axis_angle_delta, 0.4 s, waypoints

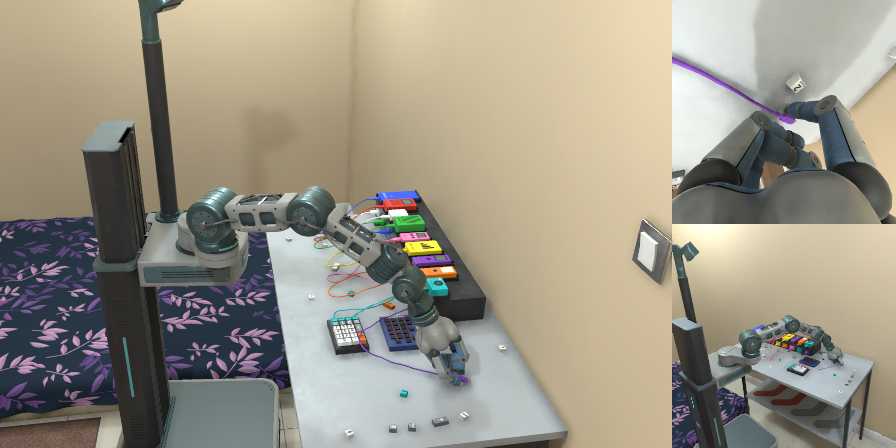R 708 -414 25, 47 -23 -85, 76 -37 53, 0, tips 0 21 128, 20 0 157, 0 -19 95, -20 0 158. Base. Camera 322 -1707 1115, 6 89 -46, 100 -6 2

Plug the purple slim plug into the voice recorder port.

position: -0.1 0.1 -0.2; rotation: -0.33 -0.62 -0.71 0.6; thumb: 0.0 0.6 -0.6; index: -0.8 0.0 0.0; middle: 0.0 -0.5 0.4; ring: 0.8 0.0 0.0
base: 0.0 0.0 0.0
